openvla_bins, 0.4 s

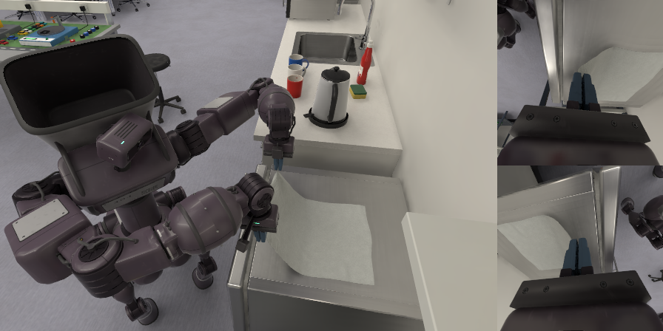R 36 187 813, 12 73 67, -97 -6 24, 2. L 103 -4 1017, 5 79 61, 97 10 -21, 2. Camera 1706, -2 -73 -68

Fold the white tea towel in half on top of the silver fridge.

122 72 65 123 140 118 1 123 72 64 103 134 127 3
